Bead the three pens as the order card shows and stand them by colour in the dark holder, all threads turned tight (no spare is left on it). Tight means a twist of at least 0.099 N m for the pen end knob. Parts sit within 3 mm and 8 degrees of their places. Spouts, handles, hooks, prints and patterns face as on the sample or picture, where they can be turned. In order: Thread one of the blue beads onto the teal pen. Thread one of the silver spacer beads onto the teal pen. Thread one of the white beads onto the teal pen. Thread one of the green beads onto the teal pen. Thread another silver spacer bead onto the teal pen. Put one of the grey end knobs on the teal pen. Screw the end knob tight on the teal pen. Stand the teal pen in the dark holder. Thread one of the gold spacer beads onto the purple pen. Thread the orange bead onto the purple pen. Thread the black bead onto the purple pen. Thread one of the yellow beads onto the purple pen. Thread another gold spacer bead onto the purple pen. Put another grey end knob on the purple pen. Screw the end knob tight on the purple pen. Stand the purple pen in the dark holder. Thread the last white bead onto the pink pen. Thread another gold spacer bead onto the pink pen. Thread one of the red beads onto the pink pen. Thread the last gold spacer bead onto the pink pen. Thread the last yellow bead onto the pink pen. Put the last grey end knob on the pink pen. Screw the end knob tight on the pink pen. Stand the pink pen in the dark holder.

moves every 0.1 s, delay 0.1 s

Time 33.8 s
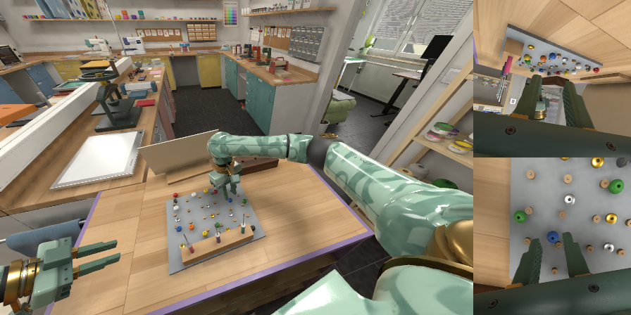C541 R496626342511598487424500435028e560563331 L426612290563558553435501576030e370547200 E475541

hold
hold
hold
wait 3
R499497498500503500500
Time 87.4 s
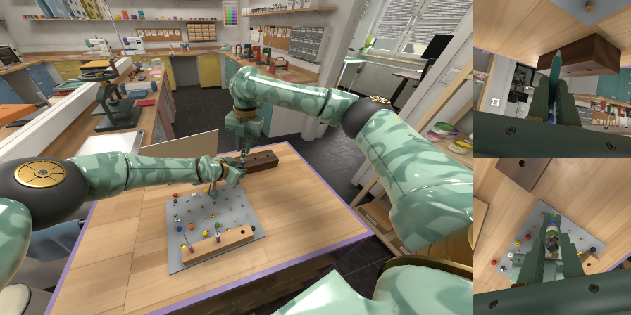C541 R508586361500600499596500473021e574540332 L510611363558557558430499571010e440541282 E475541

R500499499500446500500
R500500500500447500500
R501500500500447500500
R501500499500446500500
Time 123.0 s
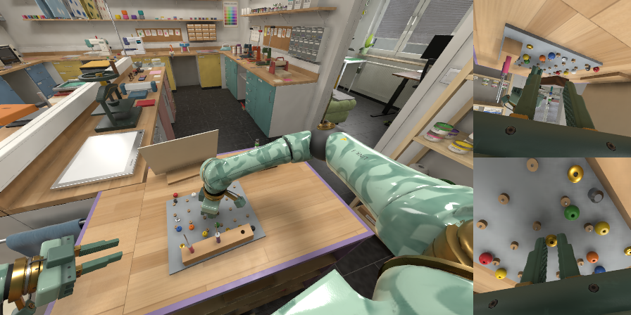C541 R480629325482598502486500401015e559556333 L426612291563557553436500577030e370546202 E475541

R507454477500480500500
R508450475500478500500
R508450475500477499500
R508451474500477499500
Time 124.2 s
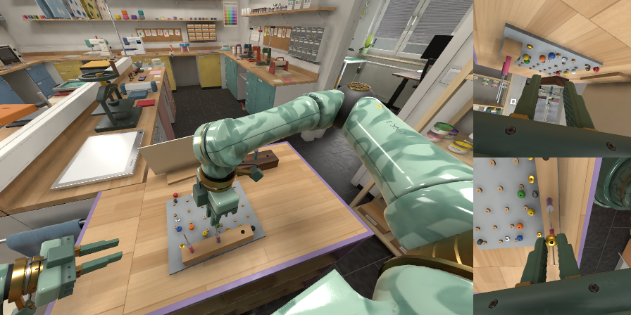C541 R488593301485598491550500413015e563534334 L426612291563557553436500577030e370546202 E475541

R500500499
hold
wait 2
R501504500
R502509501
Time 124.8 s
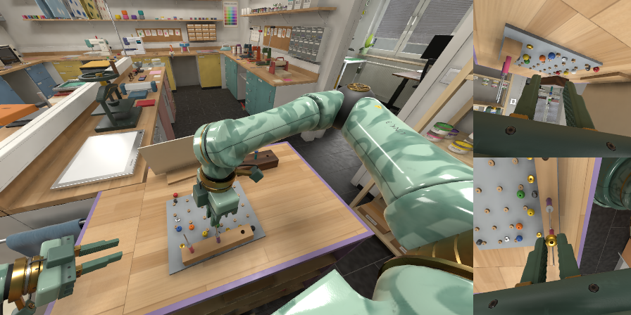C541 R488593301485598491550500413015e563534334 L426612291563557553436500577030e370546202 E475541

R502511501
R501510500
R500510500
R500511499
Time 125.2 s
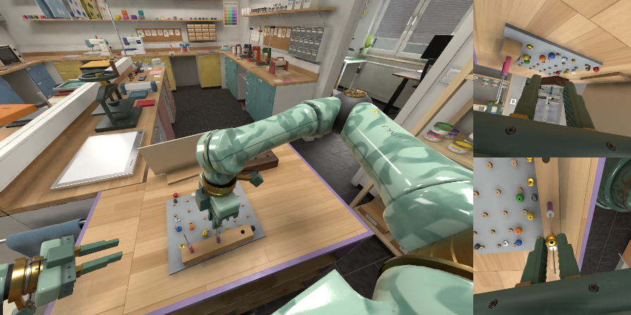C541 R488598301485598491550500413015e563537334 L426612291563557553436500577030e370546202 E475541

R501518500
R501526500
R501530500
R500529500
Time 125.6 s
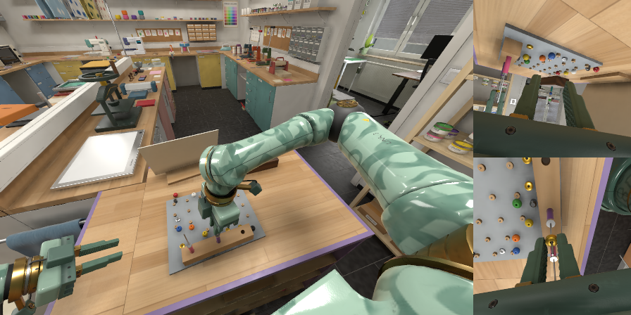C541 R489607301485598491550499413015e563543334 L426612291562557553436500577030e370546202 E475541

R500521500
R500513499
hold
hold
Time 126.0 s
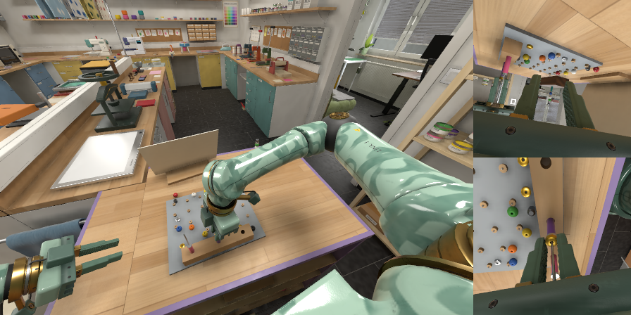C541 R488615301485598491550500413015e563550333 L426612292563557553436500577030e370546202 E475541

hold
R501501500500500500513
hold
hold
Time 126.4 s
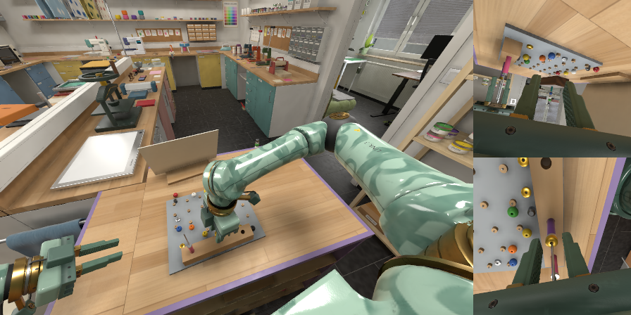C541 R489615301485598491550500413028e563550333 L426612291563557553436500577030e370546202 E475541

hold
R500497499
R500489499
R500479500
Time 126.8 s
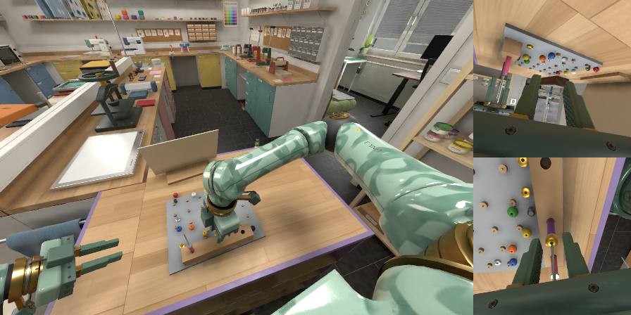C541 R489614301485598491550500413028e563550333 L426612291563557553436500577030e370546202 E475541

R500466500
R499457500
R495460502500497500500
R489470505500492500500
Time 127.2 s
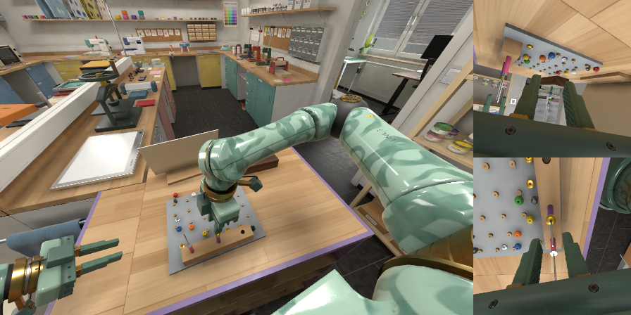C541 R488599301485598491550500414028e563540334 L426612292563557553436500577030e370546202 E475541

R482490510500486500500
R477508513500480500500
R475526514500475500500
R475537514500472500500
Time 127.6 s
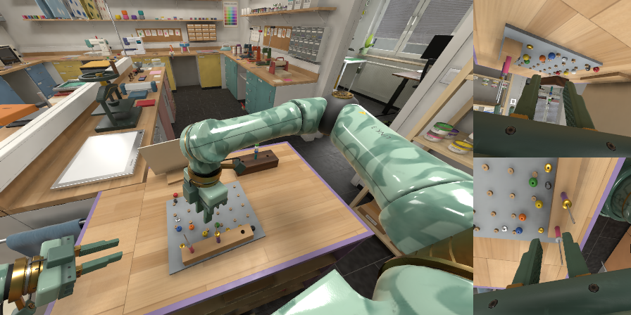C541 R480597306488598488570500428028e557538334 L426612291562557553436500577030e370546202 E475541

R475544514500471500500
R475544514501471500500
R478540513501473501500
R482535510501478501500
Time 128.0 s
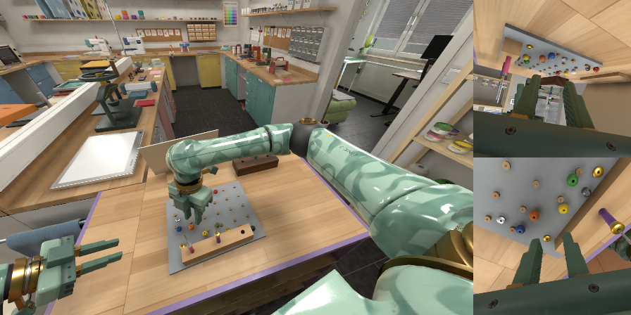C541 R469615312495598483593499464028e545553332 L426612291562558553436500577030e370546202 E475541

R488528507501485501500
R494520504501492501500
R498511502
R500506500
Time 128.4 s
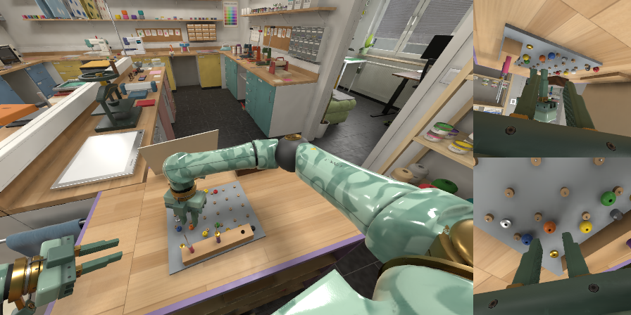C541 R464626314497598482598500483028e538562329 L426612291562557553436500577030e370546202 E475541

hold
hold
hold
R500507500
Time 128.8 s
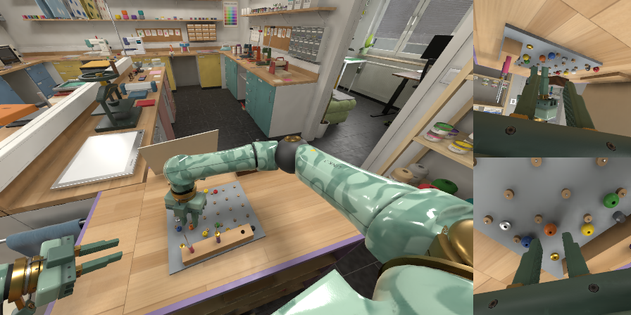C541 R464627314497598483598500482028e538563328 L426612292563557553436500577030e370546202 E475541

R500514500
R500517500
R500515500
R500510500
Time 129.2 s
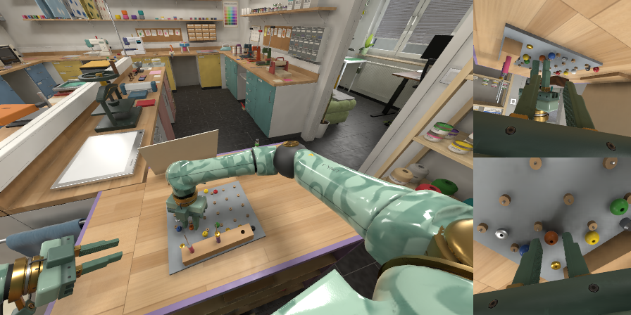C541 R464633315497598482598500482028e538566327 L426612291563557553436500577030e370546202 E475541

R500504499
R500502499
hold
hold
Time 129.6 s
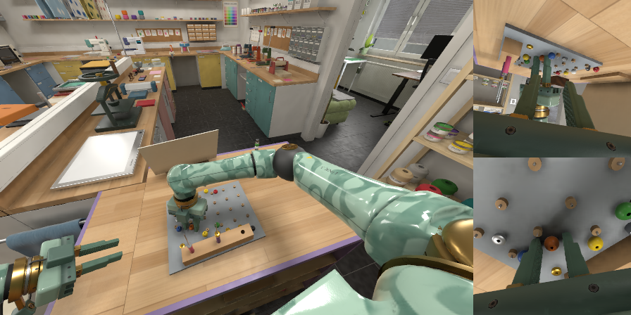C541 R464635315497598483598500482028e537568327 L426612292563557553436500577030e370546202 E475541

R500499500500500500472
hold
hold
hold
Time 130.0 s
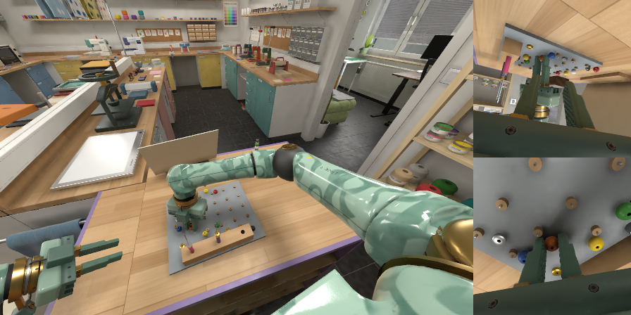C541 R464635315497598483598500483017e537568327 L426612291563557553436500577030e370546202 E475541

R501498500
R501491500
R502482499500502500500
R507473495500507500500
R513467492500512499500
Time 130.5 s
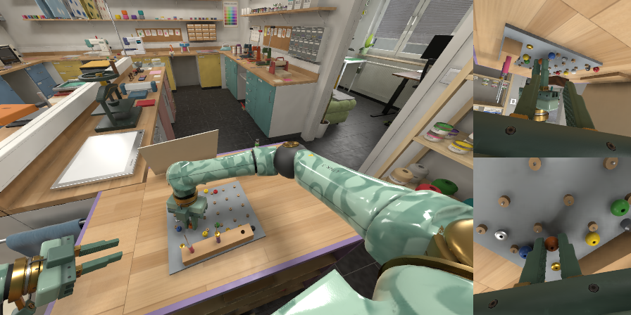C541 R464631314496598483598500481017e538566328 L426612291563557553436500577030e370546202 E475541

R518461490500516499500
R520457489499518500500
R521455488499519500500
R521455488499520500500
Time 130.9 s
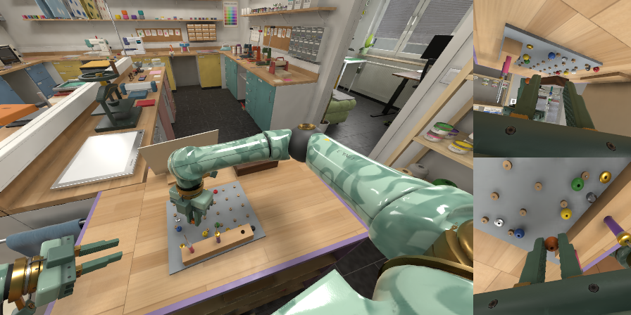C541 R471615311492599485592501460017e546555332 L426612291563557553436500577030e370546202 E475541

R522456487499520499500
R523459487499519499500
R524468486499518499500
R524481486499515500500
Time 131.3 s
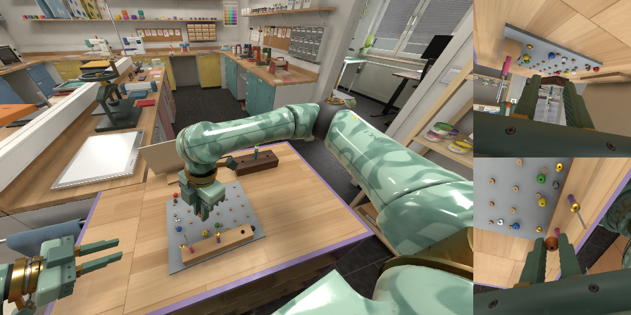C541 R481596306488598487576501435017e556540334 L426612291563557553436500577030e370546202 E475541

R518493490499510500500
R511500494500505499500
R505503497500502499500
R502503499
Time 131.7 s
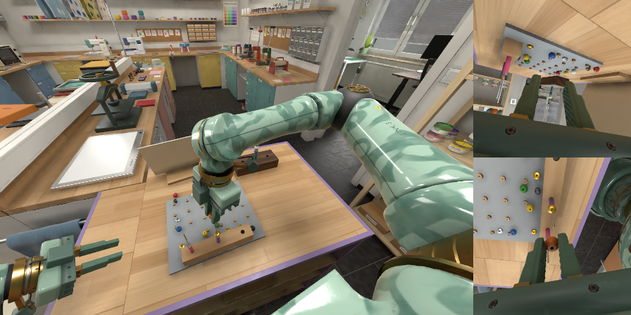C541 R488592301487598489565500424017e563535334 L426612291563557553436500577030e370546202 E475541

hold
hold
hold
R500504499
